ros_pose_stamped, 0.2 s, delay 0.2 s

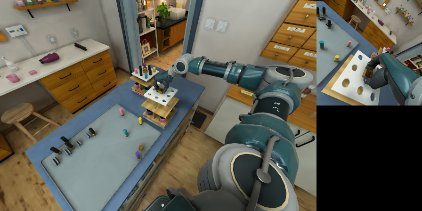R 545 -404 246, 0 0 -100, 95 31 0, 22, tips 15 29 124, 24 66 125, 6 66 125, -10 43 56, -22 42 51. Base. Head -39 48. Camera 157 -56 715, 50 -42 -76, -63 -78 2
pose: {position: {x: 0.5453, y: -0.4036, z: 0.2456}, orientation: {x: -0.585, y: -0.811, z: 0.002, w: 0.000}}
gripper: {position: 0.0223}
thumb: {thumb_x: 0.0151, thumb_y: 0.0291, thumb_z: 0.1240}
index: {index_x: 0.0237, index_y: 0.0664, index_z: 0.1253}
middle: {middle_x: 0.0063, middle_y: 0.0665, middle_z: 0.1253}
ring: {ring_x: -0.0100, ring_y: 0.0434, ring_z: 0.0557}
little: {little_x: -0.0220, little_y: 0.0420, little_z: 0.0510}
base: {forward: 0.0000, left: 0.0000, turn_left: 0.000}
head: {pan: -0.683, tilt: 0.837}

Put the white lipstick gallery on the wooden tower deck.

pose: {position: {x: 0.5450, y: -0.4032, z: 0.2415}, orientation: {x: -0.582, y: -0.813, z: -0.002, w: -0.013}}
gripper: {position: 0.0069}
thumb: {thumb_x: 0.0172, thumb_y: 0.0532, thumb_z: 0.1151}
index: {index_x: 0.0221, index_y: 0.0535, index_z: 0.1213}
middle: {middle_x: 0.0058, middle_y: 0.0544, middle_z: 0.1204}
ring: {ring_x: -0.0101, ring_y: 0.0437, ring_z: 0.0554}
little: {little_x: -0.0216, little_y: 0.0421, little_z: 0.0511}
base: {forward: 0.0000, left: -0.0001, turn_left: 0.000}
